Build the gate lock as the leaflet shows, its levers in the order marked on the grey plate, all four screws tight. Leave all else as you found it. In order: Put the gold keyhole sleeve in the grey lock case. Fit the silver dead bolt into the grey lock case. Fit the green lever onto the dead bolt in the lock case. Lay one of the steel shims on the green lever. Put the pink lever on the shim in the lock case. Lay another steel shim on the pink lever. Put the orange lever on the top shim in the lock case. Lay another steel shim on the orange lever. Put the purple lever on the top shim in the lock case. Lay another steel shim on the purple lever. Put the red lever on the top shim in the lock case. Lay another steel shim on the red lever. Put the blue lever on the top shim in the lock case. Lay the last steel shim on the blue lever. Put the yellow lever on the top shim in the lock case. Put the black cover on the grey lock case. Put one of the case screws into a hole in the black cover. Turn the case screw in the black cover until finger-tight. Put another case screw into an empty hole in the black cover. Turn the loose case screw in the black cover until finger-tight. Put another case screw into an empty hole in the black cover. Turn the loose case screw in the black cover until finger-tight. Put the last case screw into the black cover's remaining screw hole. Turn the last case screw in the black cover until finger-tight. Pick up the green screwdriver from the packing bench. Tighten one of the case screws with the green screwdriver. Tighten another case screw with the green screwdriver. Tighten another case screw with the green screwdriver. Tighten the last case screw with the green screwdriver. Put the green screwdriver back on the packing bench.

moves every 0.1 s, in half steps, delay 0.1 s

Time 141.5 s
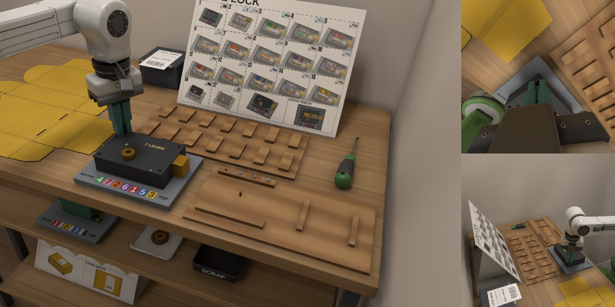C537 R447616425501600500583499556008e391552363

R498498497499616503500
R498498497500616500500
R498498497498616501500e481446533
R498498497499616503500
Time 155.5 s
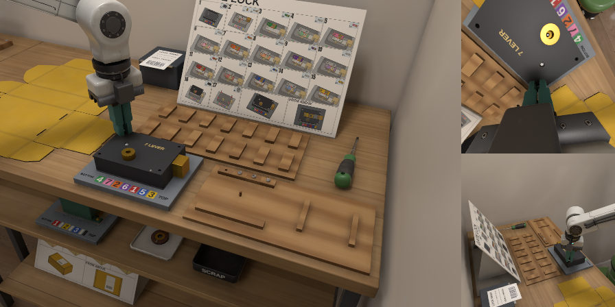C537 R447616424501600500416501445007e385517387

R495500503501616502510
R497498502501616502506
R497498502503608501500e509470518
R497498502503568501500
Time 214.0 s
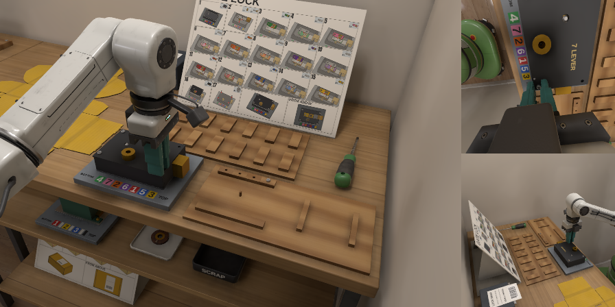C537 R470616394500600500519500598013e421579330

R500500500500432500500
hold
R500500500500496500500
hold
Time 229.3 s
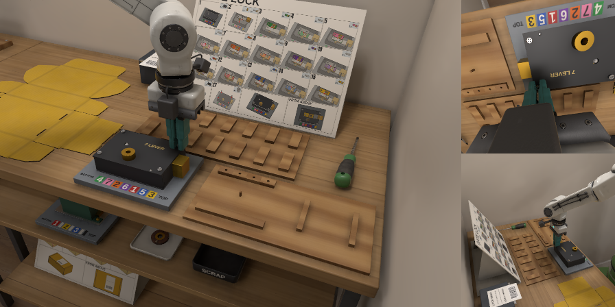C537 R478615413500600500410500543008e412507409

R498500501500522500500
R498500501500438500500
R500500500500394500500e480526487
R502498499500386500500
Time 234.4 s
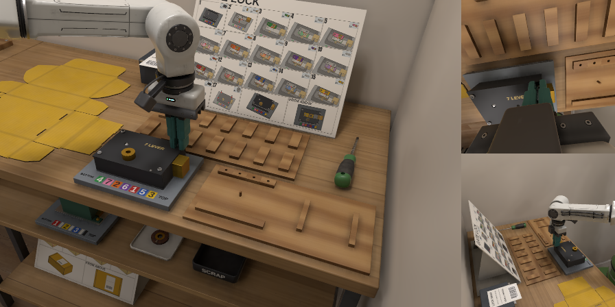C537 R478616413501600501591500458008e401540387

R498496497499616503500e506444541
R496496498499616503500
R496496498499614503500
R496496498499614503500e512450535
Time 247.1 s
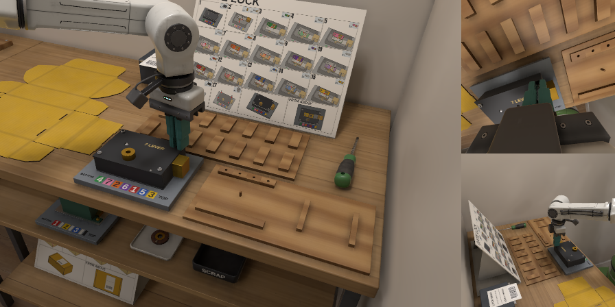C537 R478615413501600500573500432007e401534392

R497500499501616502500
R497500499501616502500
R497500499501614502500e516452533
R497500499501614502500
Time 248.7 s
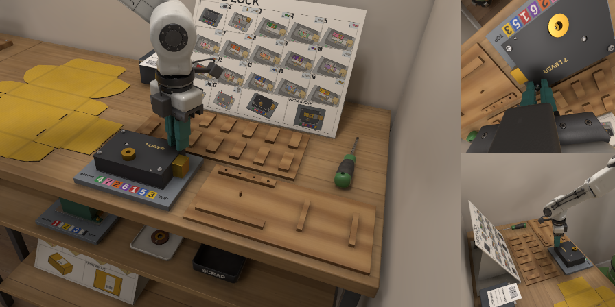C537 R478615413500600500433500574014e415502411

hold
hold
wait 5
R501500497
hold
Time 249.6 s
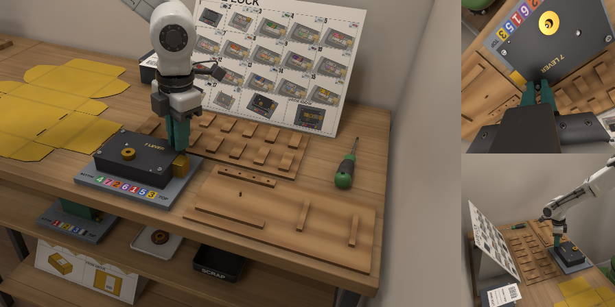C537 R478615413500600500435500576013e416502411

hold
hold
Re493504497
Re477528486
Re465544477
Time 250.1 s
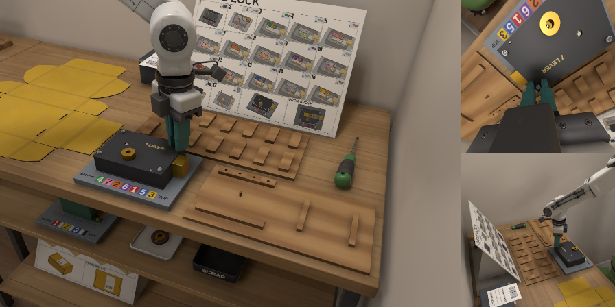C537 R478615413500600500435500576013e415503411

Re463548474
R500498500e466550472
R504482500500496500500e477528481
R509462499500488500535
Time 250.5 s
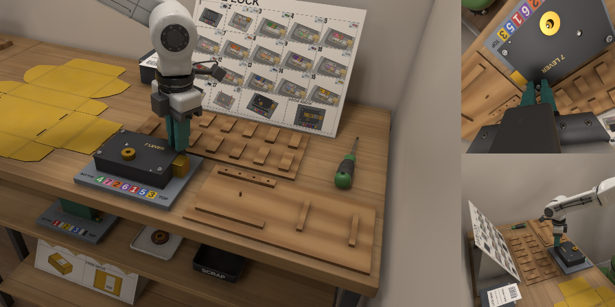C537 R478614413500600500434501575013e407514405

R529464498503462501500
R555478494500434500500
R577492492500412500500
R585496492500398500500
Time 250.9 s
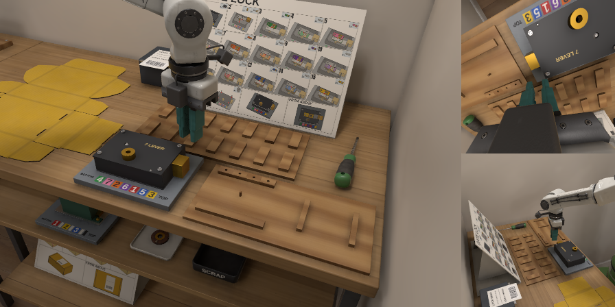C537 R488609412500600500409500541026e413517406

R589498492500392500500
R589500492500392500500e571548505
R589500492500392500500e575544503
R589500492500392500500e577544499
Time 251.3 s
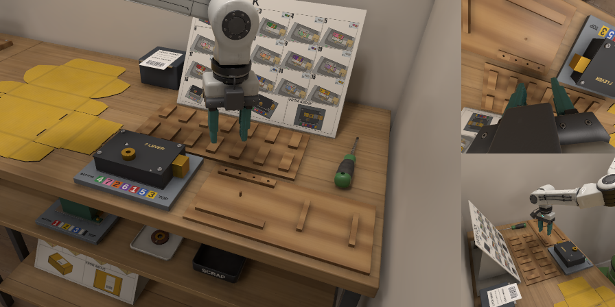C537 R507609410500600500407500464048e428528407

R589500492500392500500
R589500492502392499500
R589498492502392499500
R589498492500392500500e585530485
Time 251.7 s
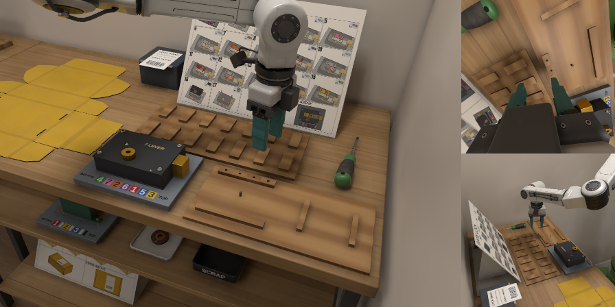C537 R526609409500600500460500408048e444537405

R589500492500392500500e587524484
R589500492500392500500e587520481
R589500492500392500500e588518479
R589498492502392499500e587510477
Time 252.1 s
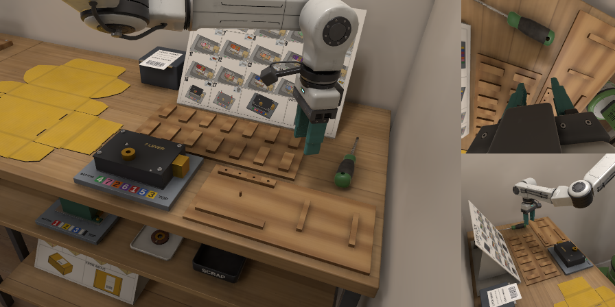C537 R545609407500600499537500407048e463542402

R582500492502400499500e581506476
R573500493502410499500e572500476
R556520496502432499500
R538542497502454499500
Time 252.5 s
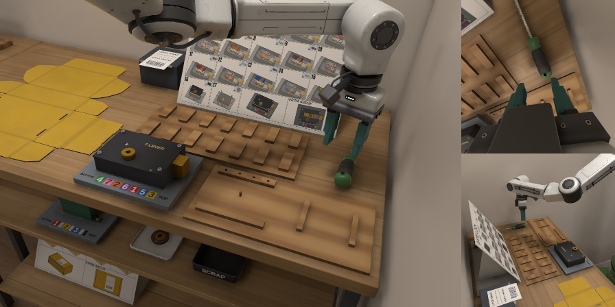C537 R561610406500600500585500448048e479542396

R518550498500476500500
R506540499
R500522500
R500508500501500497500
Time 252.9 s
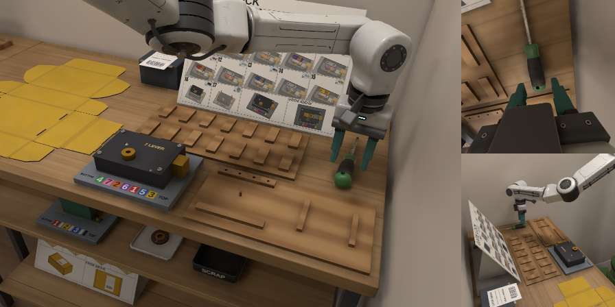C537 R563619406499600500591500458048e483545393

hold
hold
hold
R498512501
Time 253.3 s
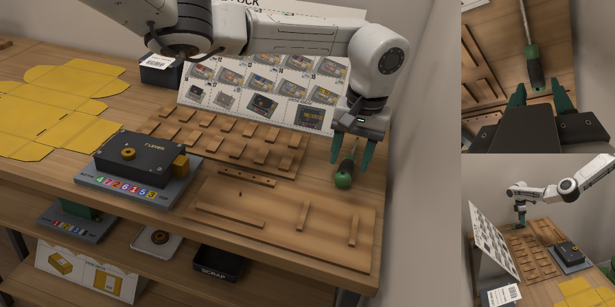C537 R563619406500600500591500458048e482545393

R498526501
R500536500
R500538500
R498534501
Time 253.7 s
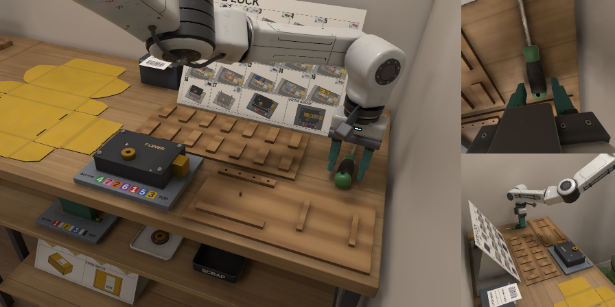C537 R563626406500600500591500458048e484547390

R498526501
R500514500
R499504498
hold
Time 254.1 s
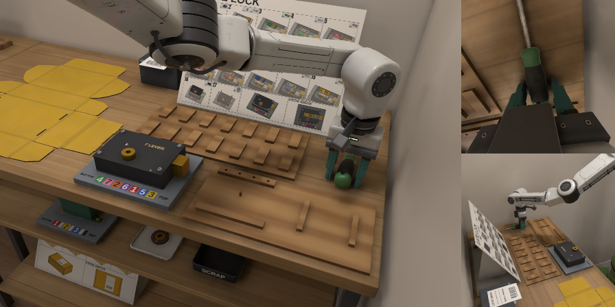C537 R563630406500600500591500458048e485548389

R500500500501500502497
hold
R500498500500500500500
hold
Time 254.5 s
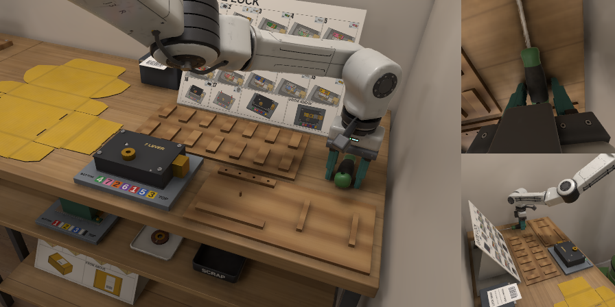C537 R563630406500600500591501458046e485548389

R499500498500500500497
hold
R500500500500500500497
hold
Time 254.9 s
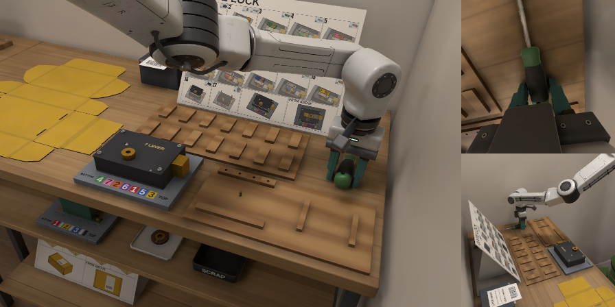C537 R563630406500600500591500458039e485548389

R500498500500500500497
hold
R500498500500500500497
hold
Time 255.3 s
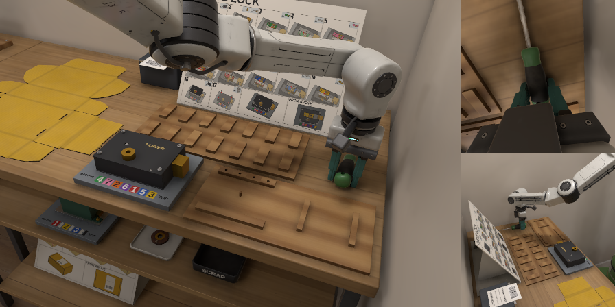C537 R563630406500600500591500458034e485548389

R500500500500500500497
hold
R500496500
R500476500
R499452498e487486520
R494422499
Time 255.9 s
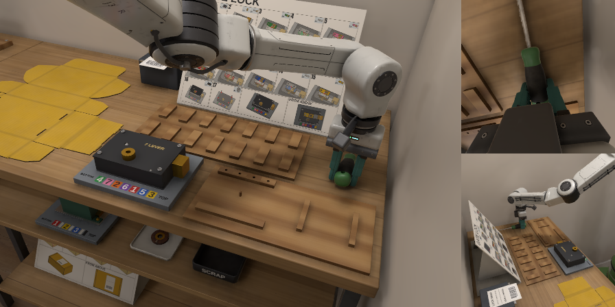C537 R563626406500600500591500458033e483547391

R485406495497500502500
R457412484490498504500
R427430472487498506500
R406444466484498508500e419512517
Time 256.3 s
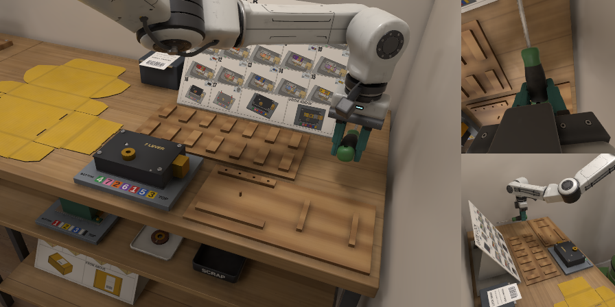C537 R559611404499600497591500458033e477544396

R402452464481500507500e419512510
R401456462479500508500e422512506
R401456462480498510500e422496515
R401456462480498510500e419472529
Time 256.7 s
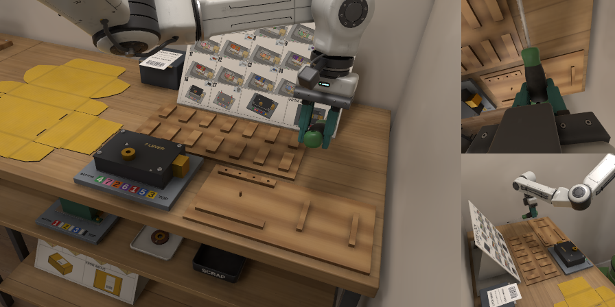C537 R536599396494598483591499459033e456547399

R401454465482498509500e415454534
R400456463482498509500e414444532
R400458463479498508500e416438528
R397462463477498509500e415438522
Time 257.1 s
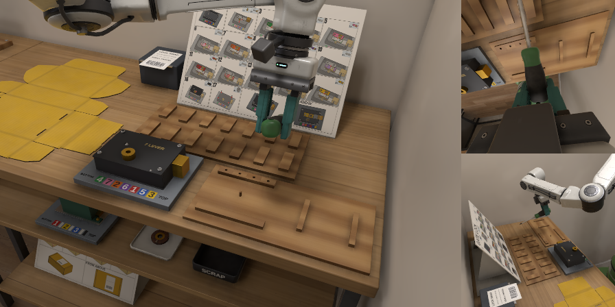C537 R515590388488595471592499460033e438536406

R397464463479498508500e413452507
R396468461479498508500e412454498
R396474461480498510500e412468486
R394480462480498510500e412480475
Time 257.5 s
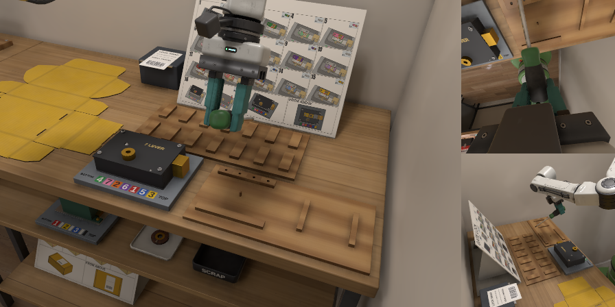C537 R494583380483589458592499462033e419527405

R394484462477498509500e413468474
R394488462477498509500e413464469
R394490462479498508500e413476458
R393490460479498508500
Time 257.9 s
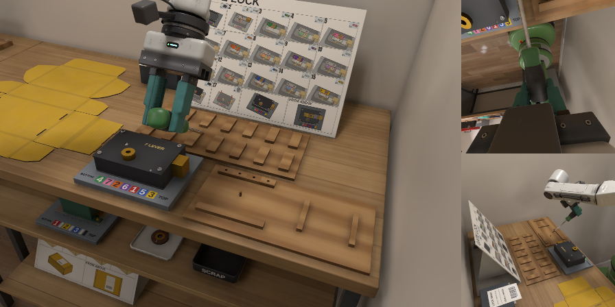C537 R474580373479582446593500463033e405522401

R397494463480498510500e422470454
R409508467484498508500e441460466
R428524474487500506500e458478470
R456540485490500504500e479506478
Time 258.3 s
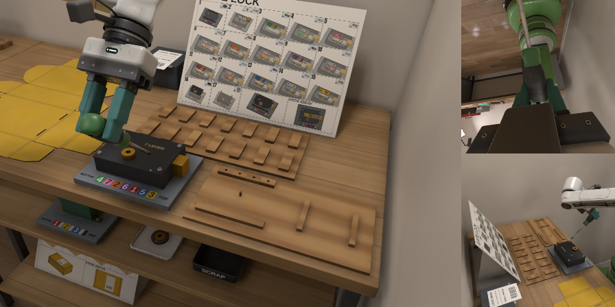C537 R451580365475571434593500464033e386516389

R482550494e498522489
R497546499
R500536500
R500520500
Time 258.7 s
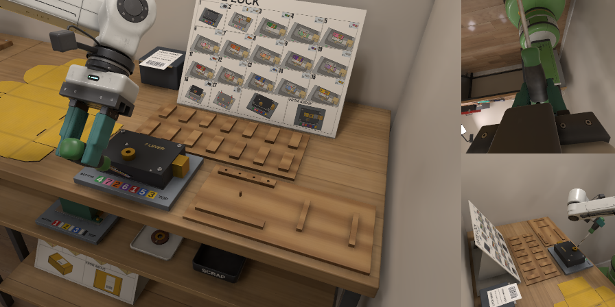C537 R447589363474569432593500464033e386519388

hold
hold
hold
R506492513511500495500
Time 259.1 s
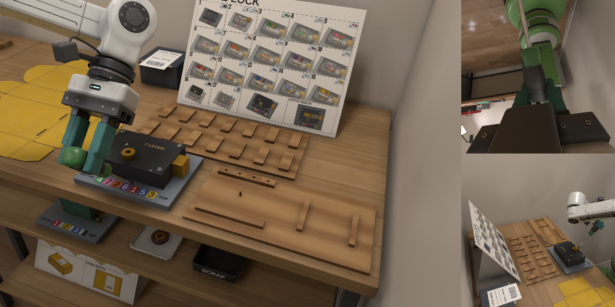C537 R447591363474569432593500464033e387521388

R511484529524500492500
R514478538531500490500
R517478543534500486500
R518478548534500486500
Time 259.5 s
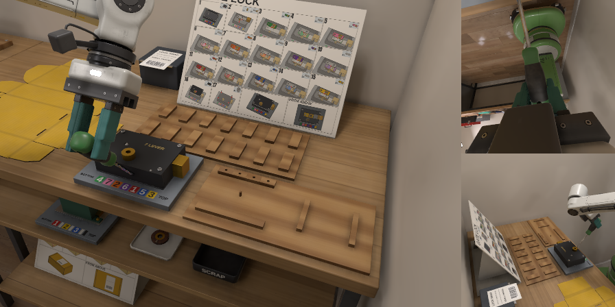C537 R450588371480583448593500464033e384515387

R519480549534498486497
R520482551537498487500
R520486551537500487497
R520488551537500487500e490476495
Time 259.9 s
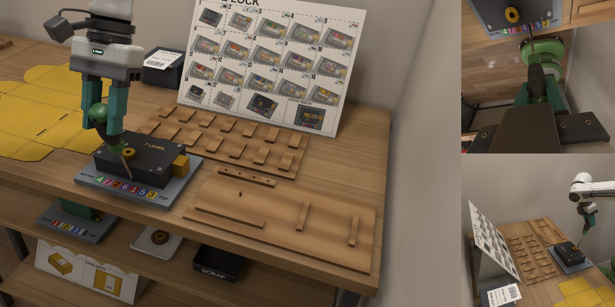C537 R454584382489595471594500465032e381510386

R520490551534500486500e489480493
R517492546530500488500
R514496538525500491500
R513498532521500492500
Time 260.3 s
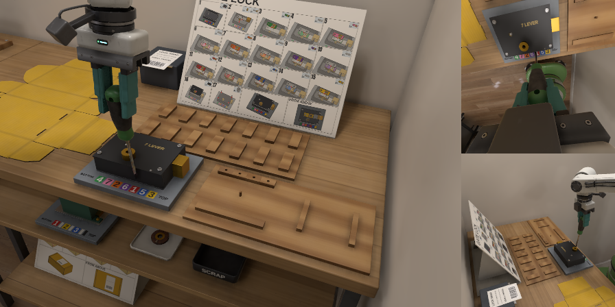C537 R458583391497600492594500465032e380507385

R510498524516500492500
R506498513511500495500
hold
hold
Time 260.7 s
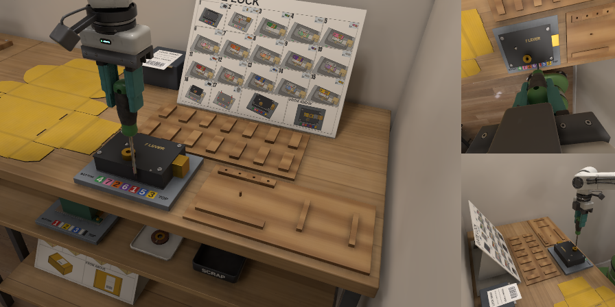C537 R459583394500600500594500465032e379507384

hold
R498480497500500500490
R499462494500500500490e493496493
R501448494500494500490e494508490
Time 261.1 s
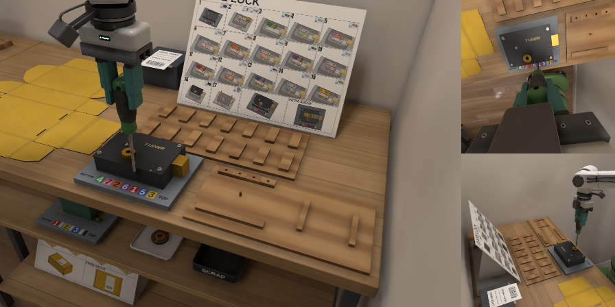C537 R459579394500600500594500465031e378506383

R505448497500488500500
R512464500500478500500
R519486500500470500500
R521498499500466500500
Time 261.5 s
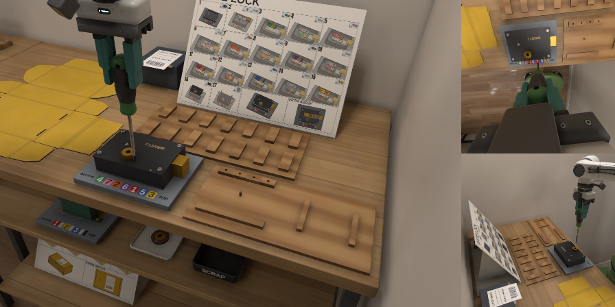C537 R460571394500600500597500476031e378507383

R521500499500466500500e520502521
R521500499500466500500e518498522
R519500500500466500500e518506517
R519500500500466500500e517516513
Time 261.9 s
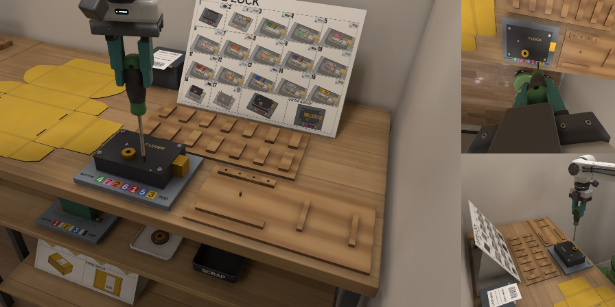C537 R465572394500600500600500505031e383509388

R519498500500466500500e517516513
R521500499500466500500e518516515
R521500499500466500500
R516502499500472500500
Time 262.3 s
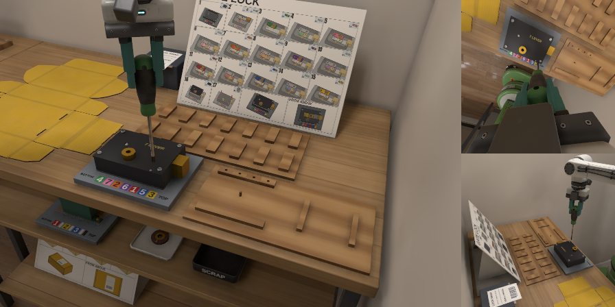C537 R469572394500600500596500530031e387512391

R512506500500474500500
R506504501502452499500
R501500502502424499500
R499500498500410500500e501536486
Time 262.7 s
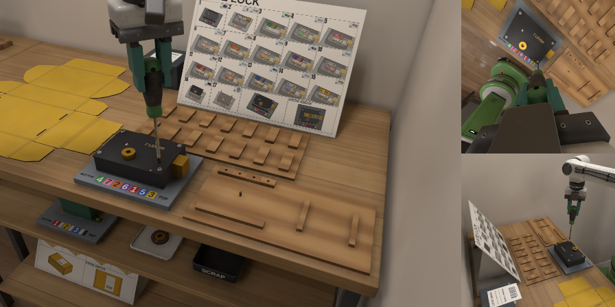C537 R471573394500600501579500561031e389518390

R499500498500406500500
R500498500500406500500e503536486
R502498499500412500500
R500500500500444500500
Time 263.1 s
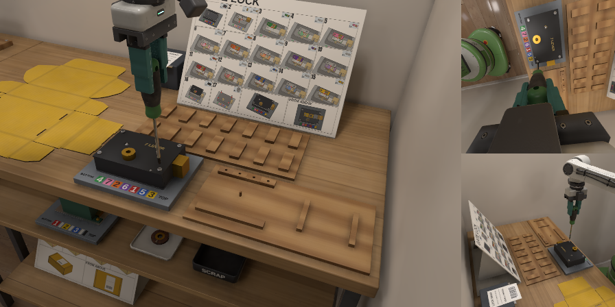C537 R471572394500600500531500595031e389524388

R500500500500478500500
hold
hold
hold
R500504500
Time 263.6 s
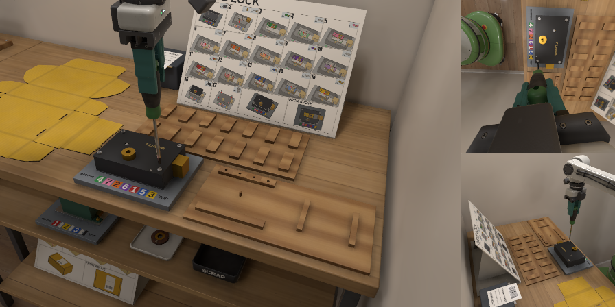C537 R471573394500600500514500599031e390527387

R502508499
R500510500
R498510501
R497510499
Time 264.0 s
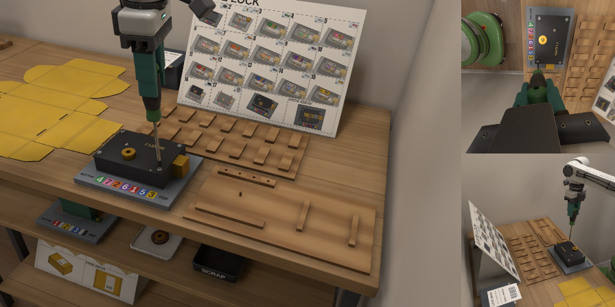C537 R471575394500600500514500599031e390528386

R497510499
R497510499e495498496
R500498500
hold
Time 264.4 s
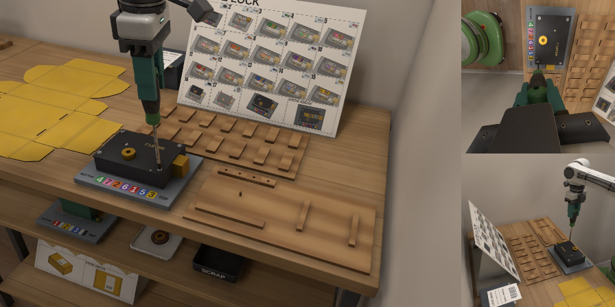C537 R470576394500600500514500599031e389528385

hold
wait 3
R500504500
R500506500500506500500
R500506500500546500500
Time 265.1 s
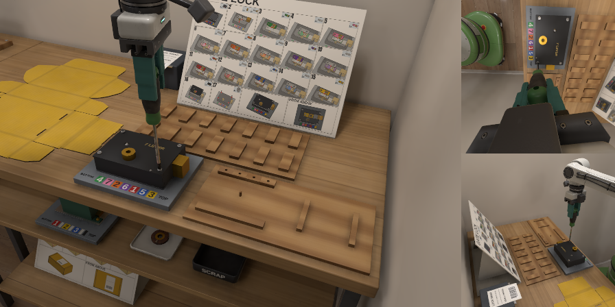C537 R471576394500600500514500599031e389528386

R501508502500588500500
R501508502500608500500
R500508500503612501500e496452521
R502506499503614501500e498450523
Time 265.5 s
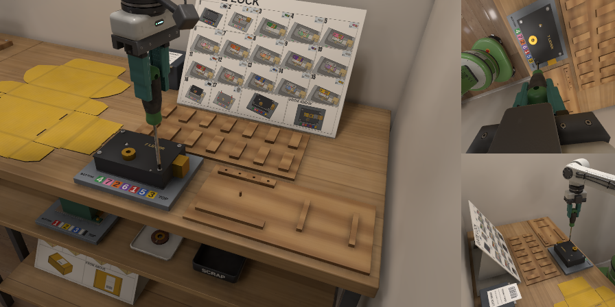C537 R471576394500600500569500573031e388519389

R502506499501616502500
R500506500501614502500e503452520
R500506500500614500500
R500506500500614500500
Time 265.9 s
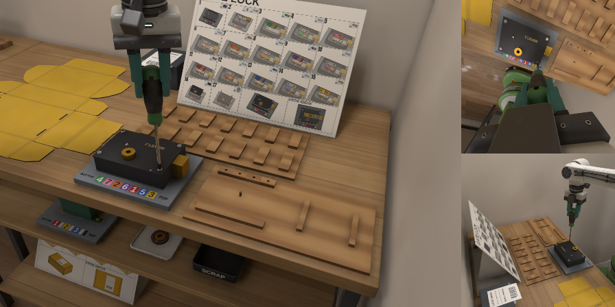C537 R471576394500600500600500499031e388509393

R502506499501614502500
R499506498503614501500e503488505
R499506498502616499500e502498499
R500506500500614500500e498510497
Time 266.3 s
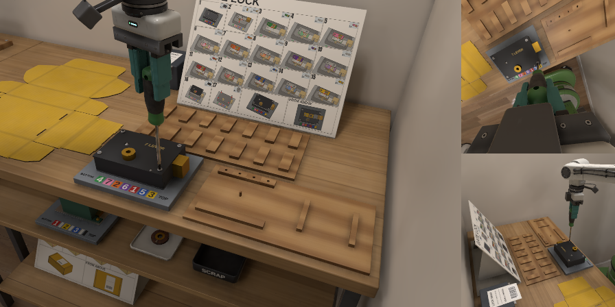C537 R471576394500600500574500433031e389505395

R500506500501614502500
R500506500501614502500e500508500
R500506500500614500500
R500506500500614500500e498512497
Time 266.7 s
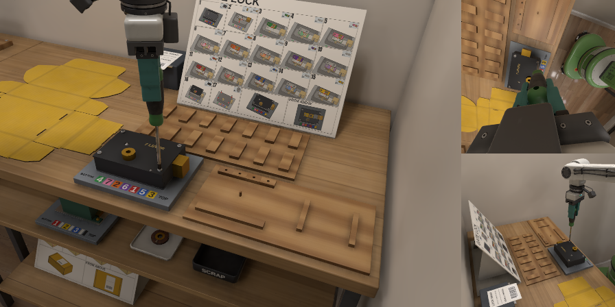C537 R471576394500600500491500400031e389505395

R500506500500616500500
R500506500503616501500e499508498
R500506500502616499500e498506497
R498506501502616499500e497508495
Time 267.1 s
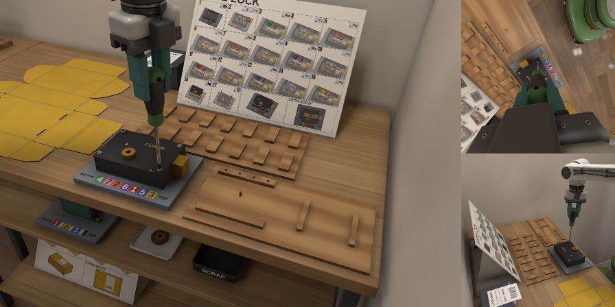C537 R471576394500600500428500431031e389505395

R498506501500612500500e499504498
R500506500503588501500
R500506500503560501500
R500506500503548501500
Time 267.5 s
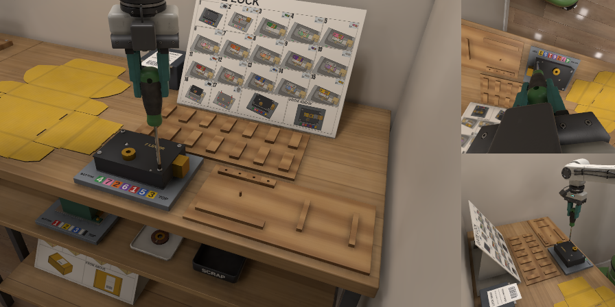C537 R471576394500600500400500496031e389505394

R500506500500544500500e502508499
R500506500500544500500e497526492
R500506500500544500500
R502506499502544499500
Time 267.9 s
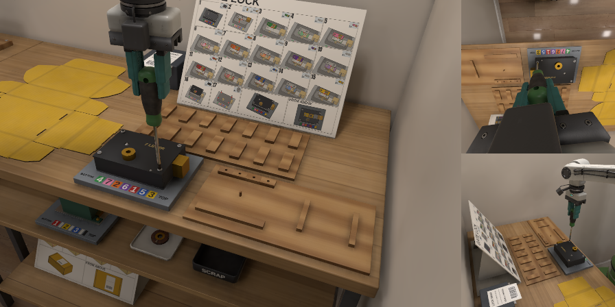C537 R470576394500600500404500528031e389506394

R502506499502544499500
R502506499502546499500
R502506499502546499500e502504499
R502506499502546499500
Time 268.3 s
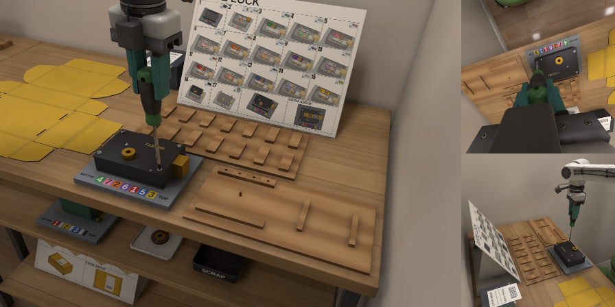C537 R470576394500600500415500553031e389505395

R500500500500496500500e500500500
Re501496502
hold
hold
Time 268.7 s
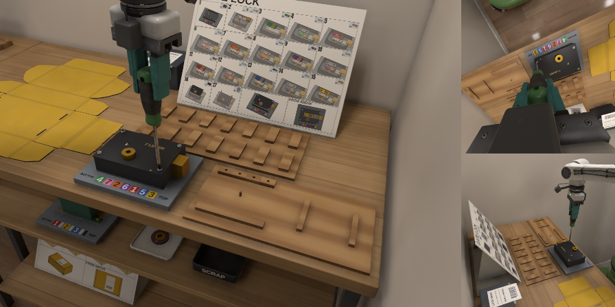C537 R470576394500600500416500554031e389504395

hold
R500492500e498508497
R500486500e497512495
R500480500e497510495
